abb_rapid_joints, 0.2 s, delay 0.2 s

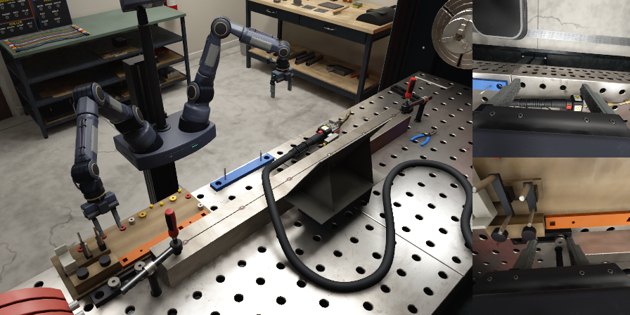R joints 31 33 -8 73 2 47 -43, 502 -529 1008, 37 2 -93, -4 100 0, 55. L joints 4 9 -45 89 -8 70 -46, 278 530 1099, 0 0 -100, 0 100 0, 110. Torso joints 558. Base. Camera 1516 -765 1988, -63 50 -59, 64 77 -2
T_ROB_R: MoveAbsJ [30.7,33.5,-7.6,72.5,1.9,47.1,-43.0], vmax, fine, tool0;
T_ROB_R: g_MoveTo 54.7;
T_ROB_L: MoveAbsJ [4.1,9.5,-45.1,89.4,-8.2,70.2,-46.0], vmax, fine, tool0;
T_ROB_L: g_MoveTo 110.0;
Set_torso [557.7];
Set_base [0.0,0.0,0.0];

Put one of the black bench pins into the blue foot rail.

T_ROB_R: MoveAbsJ [36.0,43.8,-10.0,48.6,5.7,54.9,-36.7], vmax, fine, tool0;
T_ROB_R: g_MoveTo 51.7;
T_ROB_L: MoveAbsJ [4.1,9.5,-45.1,89.3,-8.1,70.1,-46.0], vmax, fine, tool0;
Set_base [0.0,0.1,0.0];
